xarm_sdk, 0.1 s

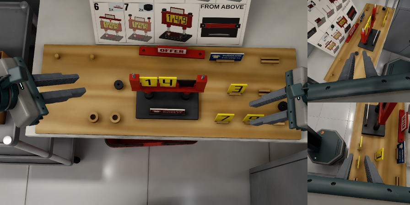R 524 -241 108, -4 50 -86, 100 0 -5, 36. L 548 183 233, 32 -56 -76, -87 -50 0, 24. Base. Camera 314 -18 1040, 24 3 -97, 3 -100 -3
right.set_servo_cartesian([523.8, -240.9, 107.6, -176.7, -30.2, 88.3])
right.set_gripper_position(237)
left.set_servo_cartesian([548.4, 182.6, 233.3, 179.9, -40.1, -59.9])
left.set_gripper_position(161)
base.move(0.0, 0.0, 0.0)

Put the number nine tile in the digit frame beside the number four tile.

right.set_servo_cartesian([523.9, -241.0, 95.6, -176.7, -30.2, 88.3])
left.set_servo_cartesian([548.3, 182.6, 233.3, 179.9, -40.1, -59.9])
base.move(-0.1, 0.0, 0.0)
